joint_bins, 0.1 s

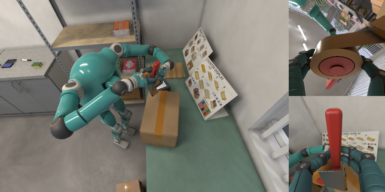R joints 104 73 -67 113 -59 24 -85, 471 13 459, 33 91 -27, 89 -39 -24, 17, tips 0 -20 145, 12 14 146, -12 14 146. L joints 56 60 -38 101 -8 54 37, 424 57 360, -18 -96 21, 80 -27 -54, 98, tips 0 58 146, 12 -56 147, -12 -58 148. Torso joints 476. Base. Camera 738 -532 1015, -34 53 -78, 89 45 -9

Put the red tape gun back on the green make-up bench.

124 133 133 130 133 131 124 39 128 127 128 128 129 128 128 129 128 128 128 128 128 128 128 128 168 128 128 128 128 128 128 128 128 128 128 128 128 128
